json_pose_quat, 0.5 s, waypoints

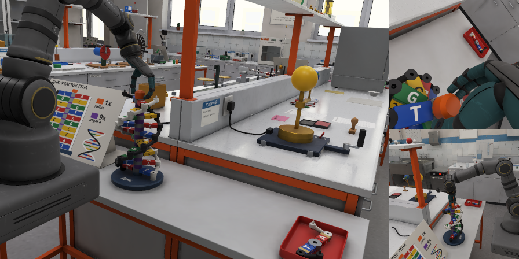R 471 36 299, -2 18 -98, 8 -98 -18, 39, tips 13 13 105, 18 65 105, 3 65 105. Base. Camera -341 -646 487, 83 49 -27, 52 -85 7
{"arm": {"position": [0.471, 0.036, 0.299], "rotation": [0.091, -0.995, -0.041, 0.005], "gripper": 0.039, "thumb": [0.013, 0.013, 0.105], "index": [0.018, 0.065, 0.105], "middle": [0.003, 0.065, 0.105]}, "base": [0.000, 0.000, 0.000]}

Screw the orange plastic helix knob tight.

{"arm": {"position": [0.469, 0.038, 0.299], "rotation": [0.066, -0.755, -0.650, 0.057], "index": [0.018, 0.064, 0.105]}, "base": [0.000, 0.000, -0.001]}
